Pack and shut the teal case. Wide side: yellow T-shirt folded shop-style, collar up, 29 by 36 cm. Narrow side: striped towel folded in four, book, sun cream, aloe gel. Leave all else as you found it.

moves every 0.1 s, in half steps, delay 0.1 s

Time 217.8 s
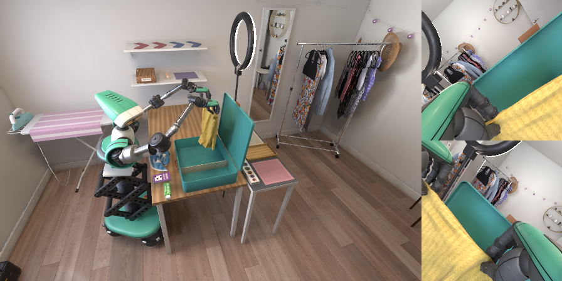C535 R513659559531592524572461557001t518533624i522550626m505549626r488547622l472549609e433669479 L501659608538592509411539478003t512468624i522451625m505450627r487451622l472451610e396672626

hold
hold
hold
hold
hold
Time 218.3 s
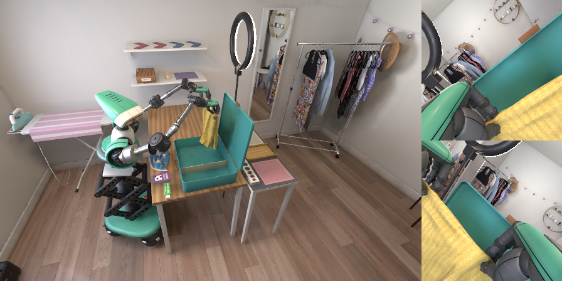C535 R513659559531592524572461557001t518533624i522550626m505549626r488547622l472549609e433669479 L501659608538592509411539478003t512468624i522451625m505450627r487451622l472451610e396672626

hold
hold
hold
hold
hold
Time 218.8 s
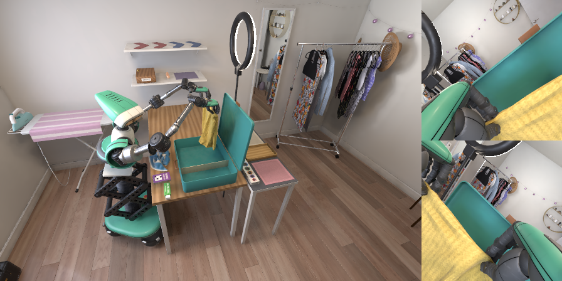C535 R513659559531592524572461557001t518533624i522550626m505549626r488547622l472549609e433669479 L501659608538592509411539478003t512468624i522451625m505450627r487451622l472451610e396672626

hold
hold
hold
hold
hold
R508502501 L508502501
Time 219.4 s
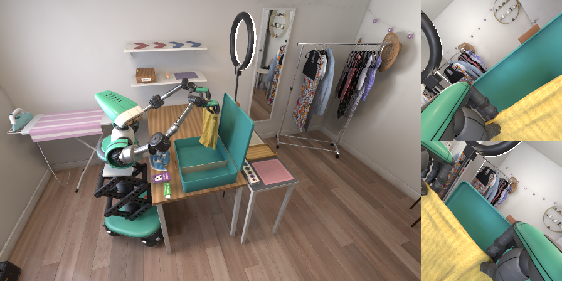C535 R513659559531592524572461557001t518533624i522550626m505549626r488547622l472549609e433669479 L501659608538592509411539478003t512468624i522451625m505450627r487451622l472451610e396672626

R518506504503500499500 L516506504501500498500
R528512506 L526512505
R534516506501500498500 L531516507501498498500
R533518508501500496500 L531516507501500496500
R531518507 L529518509501500496500
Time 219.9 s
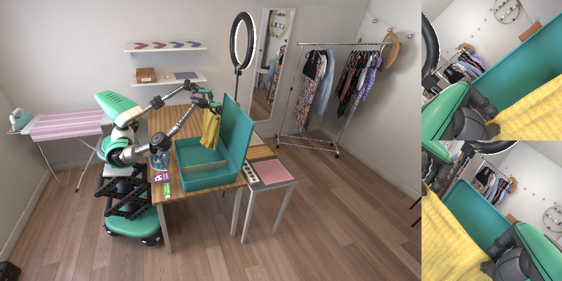C535 R518662561531592525572460557001t518533624i522550626m505549626r488547622l472549609e434671484 L506662609539592510411540477003t512468624i522451625m505450627r487451622l472451610e398673623

R528520506 L526520505
R526520505503500499500 L526522505501500498500
R525522507503500497500 L523522507501500496500
R523526507 L521524506
R521528506501500498500 L521526506
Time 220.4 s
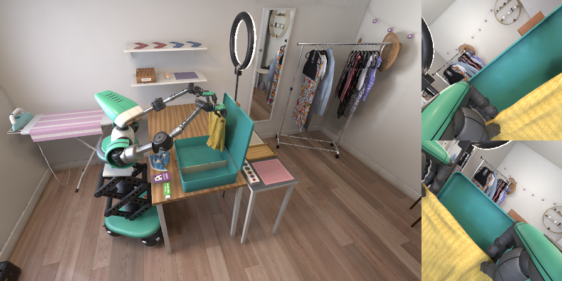C535 R526668563533591526571458556001t518533624i522550626m505549626r488547622l472549609e436674489 L514668611541591511412542478003t512468624i522451625m505450627r487451622l472451610e400675619

R521528506 L521530506499500497500
R521532506501500498500 L519532505
R519534505 L517534506
R513536505 L513534505501500498500
R509534503e504512489 L510534502e498514512
